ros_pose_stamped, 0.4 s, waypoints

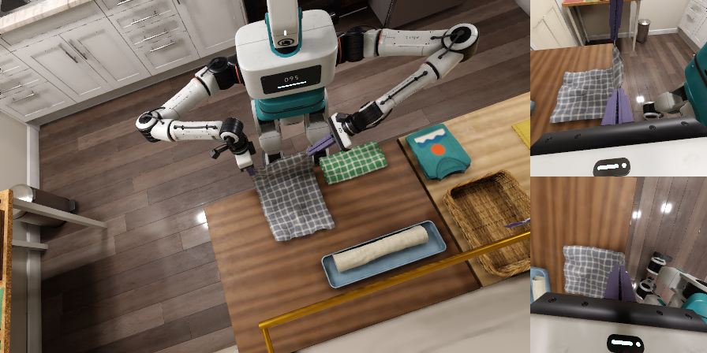R 375 -205 985, 15 3 -99, -97 -17 -15, 2. L 339 33 981, 9 -76 -64, -98 -18 7, 2. Base. Camera 785 -66 1976, -36 -8 -93, 14 98 -14
right_pose: {position: {x: 0.3750, y: -0.2047, z: 0.9846}, orientation: {x: -0.764, y: 0.641, z: -0.049, w: 0.058}}
right_gripper: {position: 0.0019}
left_pose: {position: {x: 0.3385, y: 0.0331, z: 0.9809}, orientation: {x: 0.704, y: -0.569, z: 0.302, w: 0.298}}
left_gripper: {position: 0.0017}
base: {forward: 0.0000, left: 0.0000, turn_left: 0.000}

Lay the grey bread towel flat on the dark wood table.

right_pose: {position: {x: 0.3579, y: -0.2084, z: 0.9292}, orientation: {x: -0.766, y: 0.642, z: 0.008, w: -0.010}}
right_gripper: {position: 0.0005}
left_pose: {position: {x: 0.3220, y: 0.0304, z: 0.9262}, orientation: {x: 0.721, y: -0.557, z: 0.254, w: 0.325}}
left_gripper: {position: 0.0001}
base: {forward: 0.0000, left: -0.0001, turn_left: 0.000}
